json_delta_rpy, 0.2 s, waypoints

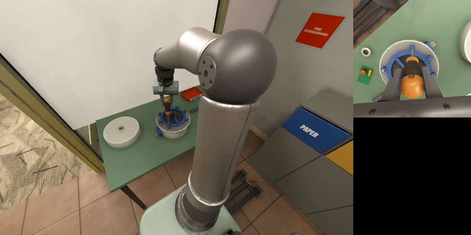R 452 -99 296, 0 0 -100, 55 84 0, 31. Base. Camera 1 110 723, 59 -34 -73, -50 -86 0

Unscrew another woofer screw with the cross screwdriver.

{"arm": {"position": {"x": -0.5, "y": -1.0, "z": 5.5}, "rotation": {"roll": 0.5, "pitch": -0.2, "yaw": -17.9}, "grip": 0.19}}
